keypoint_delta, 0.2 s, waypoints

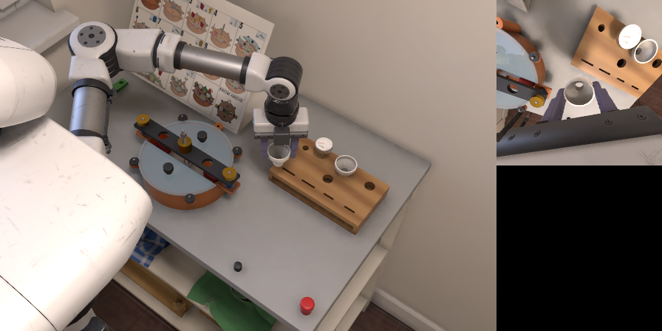R 73 980 785, 1 100 1, 100 -1 3, 51. Base. Camera 1949, 0 80 61, 100 -1 0

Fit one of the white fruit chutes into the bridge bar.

R444492505503499504494501496
